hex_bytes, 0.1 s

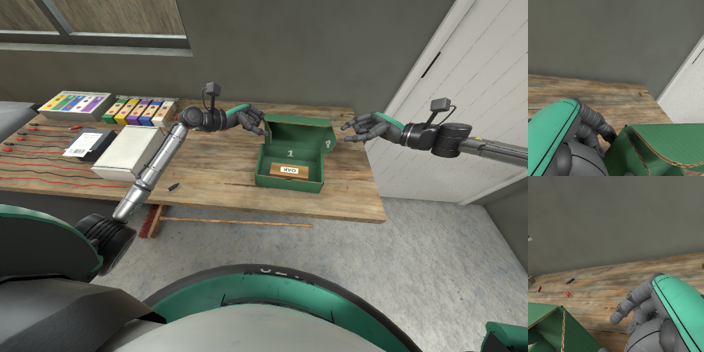R 250 367 408, -87 49 5, 5 -2 100, 17, tips 15 25 124, 16 69 126, 6 43 74, -10 41 66, -22 39 59. L 5 371 439, 84 50 -18, -21 -1 -98, 18, tips 15 -24 125, 15 -70 126, 6 -43 74, -10 -40 66, -21 -39 60. Base. Head 8 53. Camera 529, -1 82 57, 100 1 0

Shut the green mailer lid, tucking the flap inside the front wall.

8158078137FF80B810D2B800800800800800800800800800800800800800800800800800800800800800D2B800800800800800800800800800800800800800800800800800800800800
